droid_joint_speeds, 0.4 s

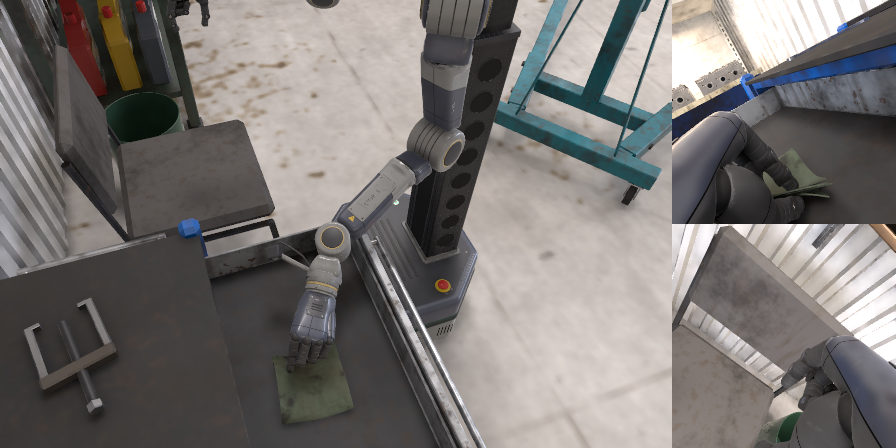R joints 73 37 -56 107 38 -86 -3, 473 -350 940, 1 0 -100, 100 4 1, 35, tips 15 12 125, 15 81 125, 7 44 74, -10 40 66, -21 39 60. L joints 57 4 -32 71 -76 -29 101, 475 507 742, 42 38 -82, -31 -79 -53, 1, tips 14 -31 125, 17 -48 125, 6 -45 63, -10 -43 56, -22 -42 51. Torso joints 594. Camera 544 932 1664, -21 -60 -77, -94 33 0

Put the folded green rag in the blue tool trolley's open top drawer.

[0.00, 0.00, 0.00, 0.00, 0.00, 0.00, 0.00, 0.63, 0.000, 0.000, 0.000, 0.000, 0.000, 0.000, 0.000, 0.000, 0.000, 0.000, 0.000, 0.000, 0.000, 0.000, 0.000, -0.01, -0.03, 0.00, 0.06, 0.04, -0.03, -0.06, 0.71, -0.003, 0.096, 0.017, -0.014, -0.119, 0.025, 0.000, 0.001, 0.019, 0.001, 0.005, 0.018, 0.001, 0.002, 0.012, 0.000]
